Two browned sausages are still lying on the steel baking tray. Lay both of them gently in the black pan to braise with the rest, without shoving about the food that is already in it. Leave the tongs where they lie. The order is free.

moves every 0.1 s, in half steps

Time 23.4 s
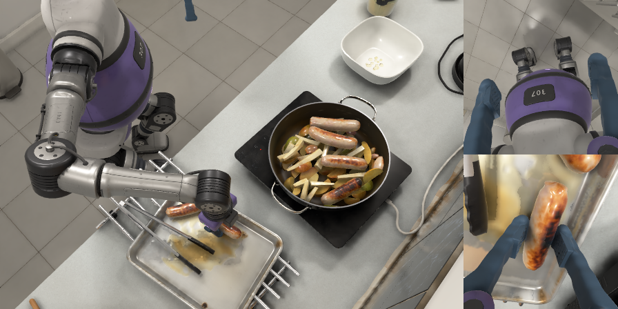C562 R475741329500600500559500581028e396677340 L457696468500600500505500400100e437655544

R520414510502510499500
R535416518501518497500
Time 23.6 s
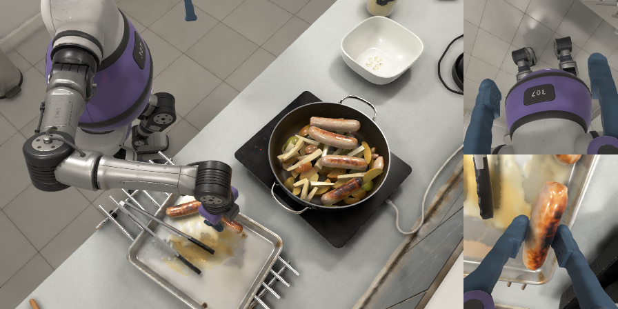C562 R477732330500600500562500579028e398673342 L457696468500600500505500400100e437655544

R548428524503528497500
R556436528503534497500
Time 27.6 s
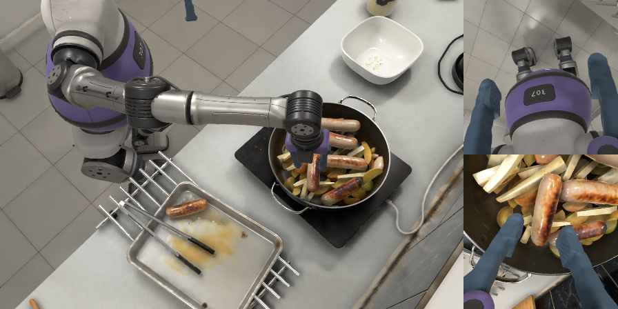C562 R529719357516599500596485478040e441673373 L457696468500600500505500400100e437655544

R428458486515532499500
R414480482514534497500
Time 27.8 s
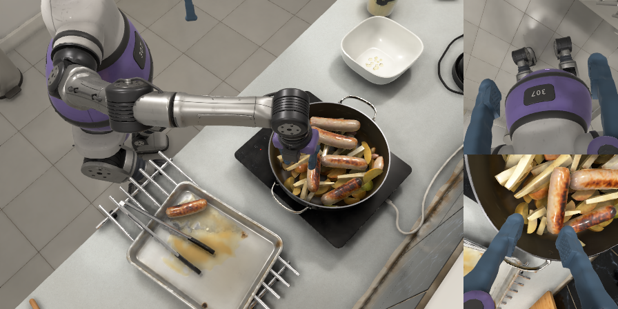C562 R520712356517599504592486463040e433667366 L457696468500600500505500400100e437655544

R411494481514534497500
R411500481514534497500
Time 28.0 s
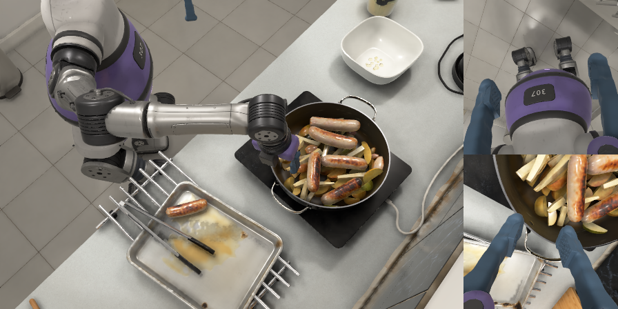C562 R511711353519598507586487450040e421664358 L457696468500600500505500400100e437655544

R411502481514534497500
R412504483516534497500e401528438
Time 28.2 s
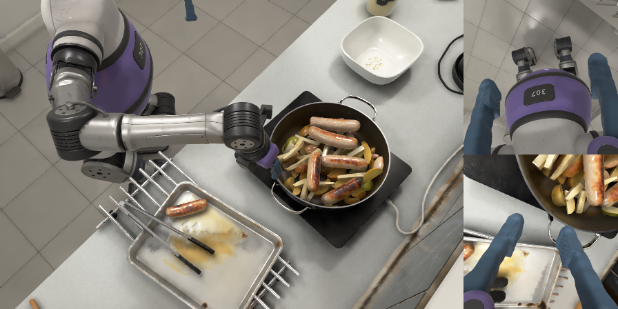C562 R501711351522597509578488439040e409665351 L457696468500600500505500400100e437655544

R411506481516534497500
R413514478514534497500
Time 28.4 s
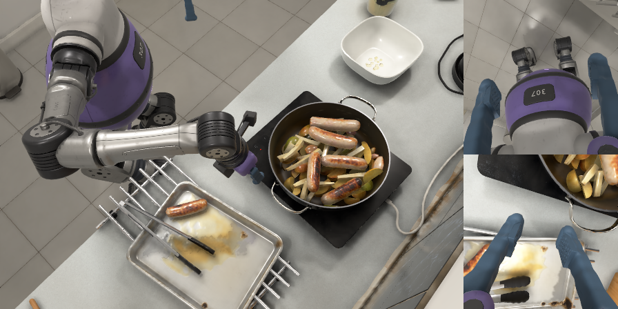C562 R491712349525596512569491428040e398670344 L457696468500600500505500400100e437655544

R420520482512530498500e420580451
R443518487510522499500e449582462
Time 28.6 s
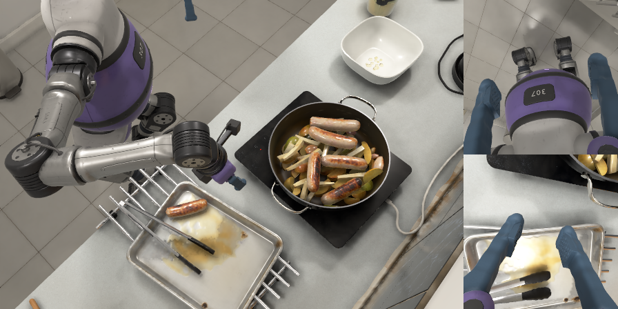C562 R482714348528595513560493420040e388679338 L457696468500600500505500400100e437655544

R463516491506516500500e471568476
R472514492502512499500e478556484
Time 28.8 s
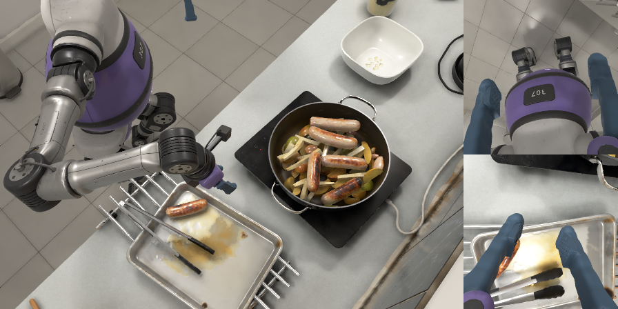C562 R478716347530594514555495417040e385687335 L457696468500600500505500400100e437655544

R472514492502512499500e475546489
R474512492502512499500e469520496
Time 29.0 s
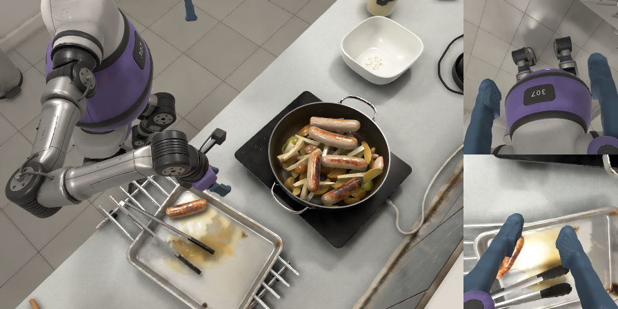C562 R475717346532594514551495414040e382693334 L457696468500600500505500400100e437655544

R470516493503512497500e449482504
R457526491505518496500e418442519
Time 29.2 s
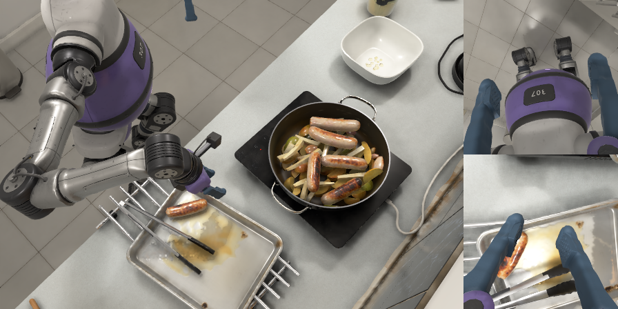C562 R472719345534593513547496412040e377691334 L457696468500600500505500400100e437655544

R445536487506526494500e404436528
R441542486508528493500
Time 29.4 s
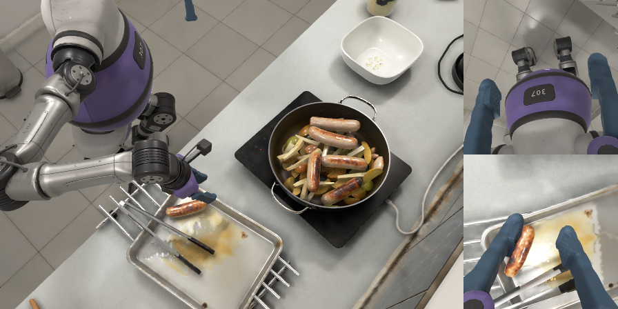C562 R466723344537592512538497408040e366684337 L457696468500600500505500400100e437655544

R443544487510526492500
R461532492507520496500
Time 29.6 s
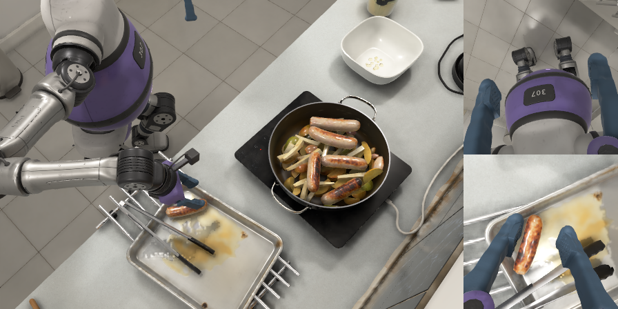C562 R460728343541590511528499404040e357680340 L457696468500600500505500400100e437655544

R484514497
hold
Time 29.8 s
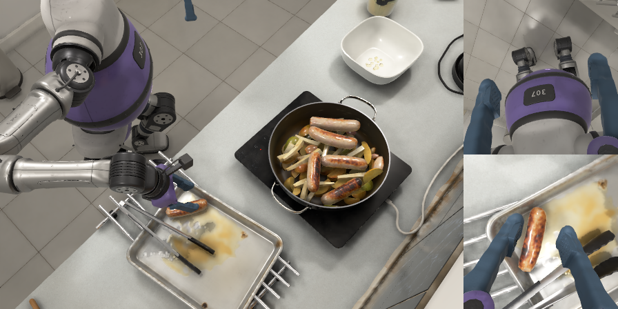C562 R458729342543590511524500403040e354680341 L457696468500600500505500400100e437655544

hold
R485522494500500500505
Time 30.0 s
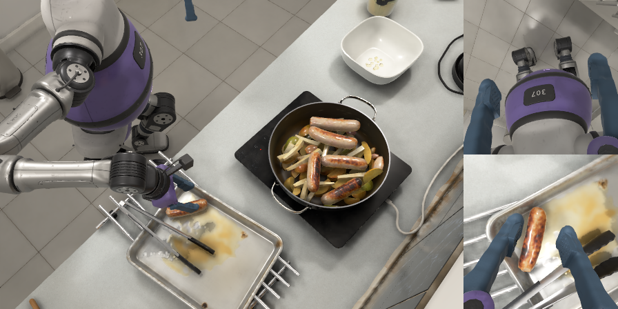C562 R458730342542590511524500403040e354680341 L457696468500600500505500400100e437655544

R472546490
R472558492
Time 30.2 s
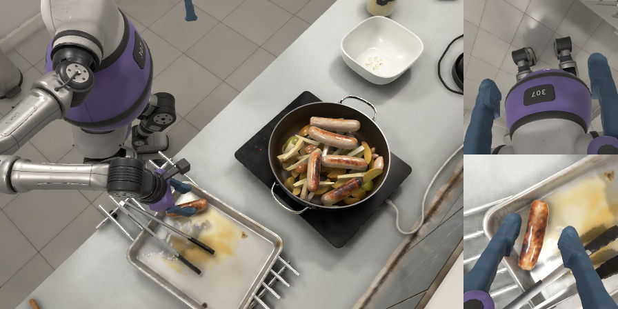C562 R455735341543590511524500403045e352679342 L457696468500600500505500400100e437655544

R481560494
R491550497
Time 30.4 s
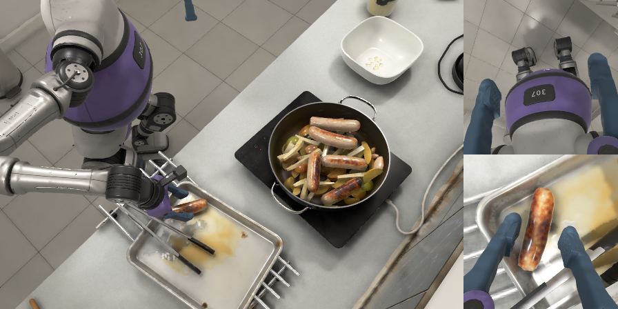C562 R452741340543590511524500403045e350680343 L457696468500600500505500400100e437655544

R496534499
R499518503
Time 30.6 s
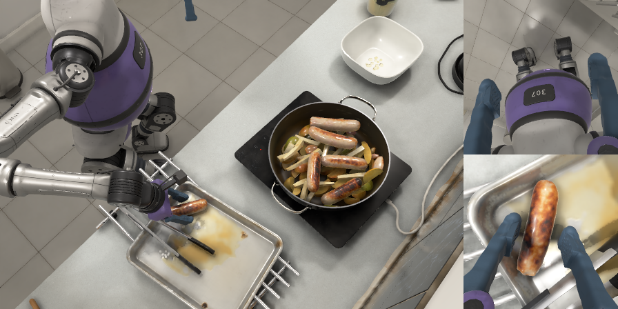C562 R452745340543590511524500403045e350680343 L457696468500600500505500400100e437655544

hold
R500500500
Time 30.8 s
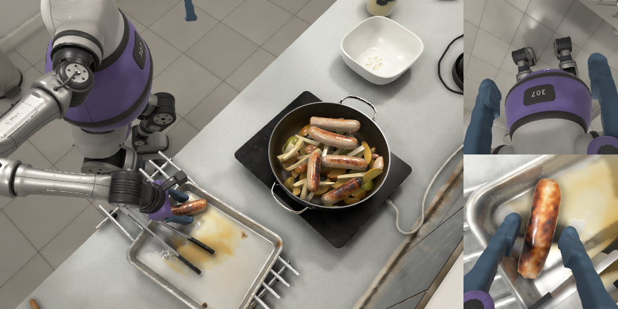C562 R452746340543590511524500403045e350680343 L457696468500600500505500400100e437655544

hold
R500500500500500500477
hold
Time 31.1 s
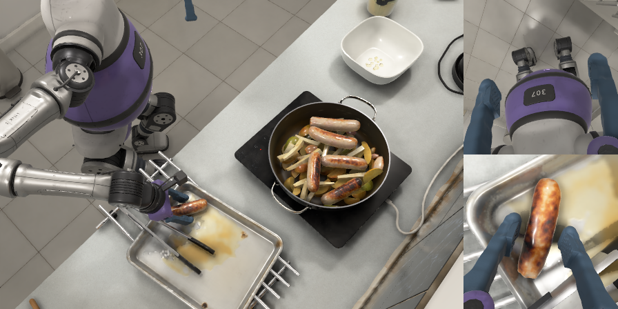C562 R452746340543590511524500403045e350680343 L457696468500600500505500400100e437655544

hold
hold
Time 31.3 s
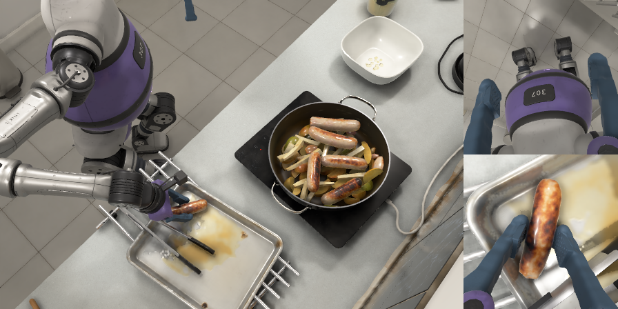C562 R452746340543590511524500403029e350680343 L457696468500600500505500400100e437655544

R500494500
R500470500
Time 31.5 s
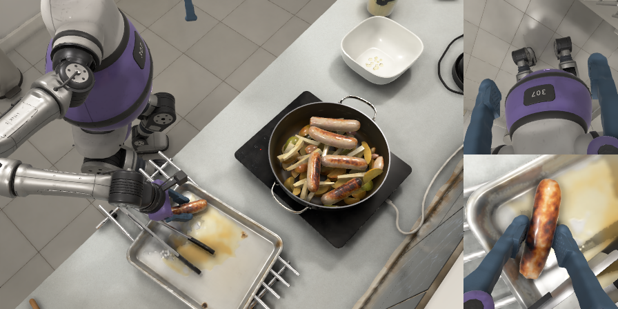C562 R452746341542590511524500403028e350680343 L457696468500600500505500400100e437655544

R502442499
R504420501
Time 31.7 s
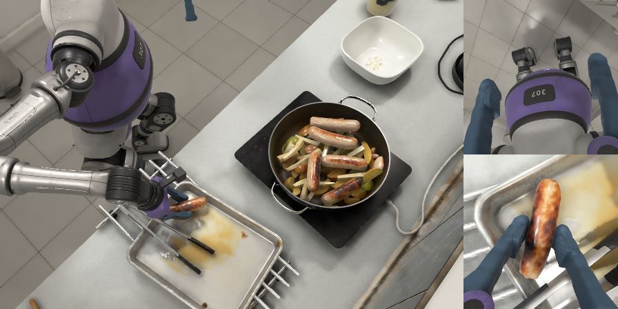C562 R452740340543590511524500403028e350679343 L457696468500600500505500400100e437655544

R513408502
R537418503497500499500
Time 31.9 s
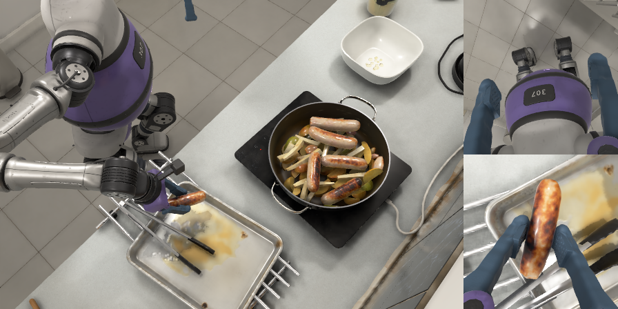C562 R453729341543590510524500403028e350678343 L457696468500600500505500400100e437655544

R563434506496498499500
R581450509493498498500
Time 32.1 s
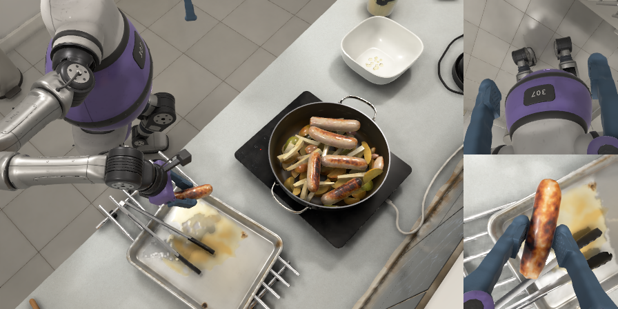C562 R458723341543590509525498403028e357678341 L457696468500600500505500400100e437655544

R588460511492500496500
R582468511492500496500
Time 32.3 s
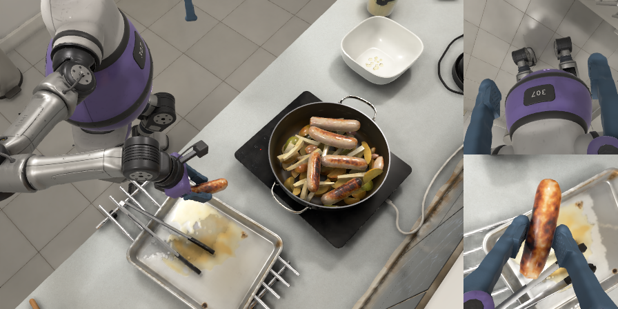C562 R467718342543590507525496403028e367680338 L457696468500600500505500400100e437655544

R575474509495500497500
R570478508495500497500
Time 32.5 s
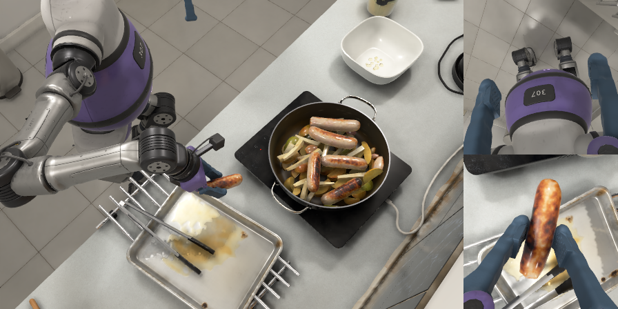C562 R478714344543590505525493403028e376682336 L457696468500600500505500400100e437655544

R570484506494500496500e560472510
R570486508494500496500e554448522
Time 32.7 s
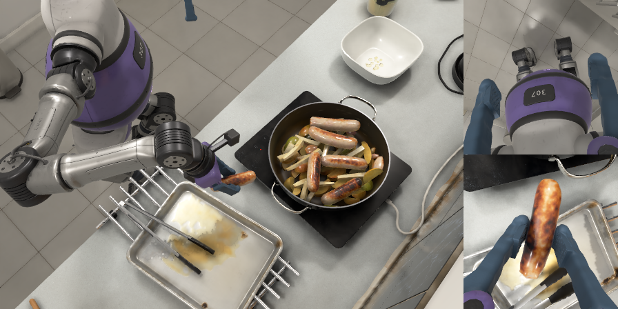C562 R483713344543590504525492404028e383679337 L457696468500600500505500400100e437655544

R577488510494500496500
R590492512492500496500
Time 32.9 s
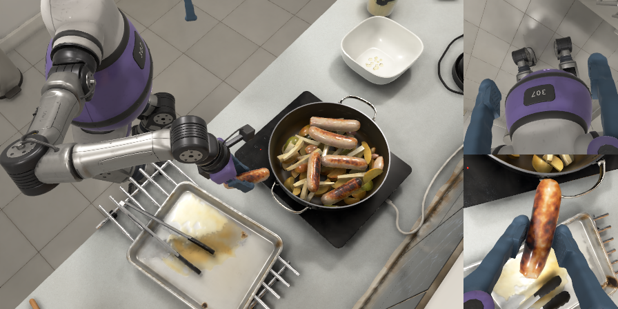C562 R494712345544590501525489404028e390673341 L457696468500600500505500400100e437655544

R599496513492498494500
R602498515492498494500
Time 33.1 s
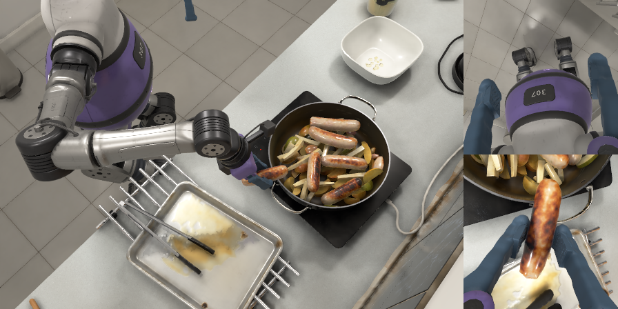C562 R505712347544590499525486404028e400667346 L457696468500600500505500400100e437655544

R599498513492500494500
R601498513492500494500
